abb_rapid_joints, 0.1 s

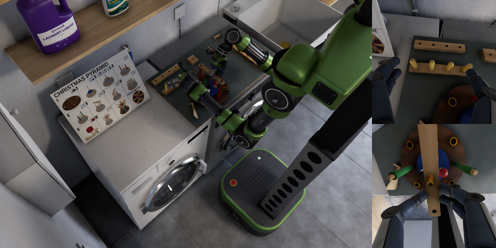R joints -28 18 105 36 -100 130, 482 71 1024, 0 1 -100, 4 -100 -1, 19, tips 0 -20 146, 12 16 146, -12 15 146. L joints 6 3 104 47 -73 67, 634 194 974, 71 0 -71, 0 -100 0, 120, tips 0 69 146, 12 -68 147, -12 -68 146. Torso joints 699. Base. Camera -123 863 2198, 37 -36 -86, -68 -73 1
T_ROB_R: MoveAbsJ [-28.5,17.6,105.1,36.2,-99.7,130.1], vmax, fine, tool0;
T_ROB_R: g_MoveTo 18.7;
T_ROB_R: Set_thumb [0.0,-20.1,145.6];
T_ROB_R: Set_index [11.5,16.1,145.7];
T_ROB_R: Set_middle [-11.5,15.5,145.6];
T_ROB_L: MoveAbsJ [6.3,3.1,104.1,46.9,-73.3,66.7], vmax, fine, tool0;
T_ROB_L: g_MoveTo 119.8;
T_ROB_L: Set_thumb [0.0,69.0,145.6];
T_ROB_L: Set_index [11.5,-68.0,146.6];
T_ROB_L: Set_middle [-11.5,-67.7,146.5];
Set_torso [698.8];
Set_base [0.0,0.0,0.0];

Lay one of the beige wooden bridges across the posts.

T_ROB_R: MoveAbsJ [-28.6,17.1,104.5,36.1,-98.7,129.4], vmax, fine, tool0;
T_ROB_R: g_MoveTo 3.7;
T_ROB_R: Set_thumb [0.0,-6.5,141.2];
T_ROB_R: Set_index [11.5,4.7,141.2];
T_ROB_R: Set_middle [-11.5,4.1,141.1];
T_ROB_L: g_MoveTo 120.0;
T_ROB_L: Set_thumb [0.0,68.4,145.2];
T_ROB_L: Set_index [11.5,-67.7,146.7];
T_ROB_L: Set_middle [-11.5,-67.5,146.7];
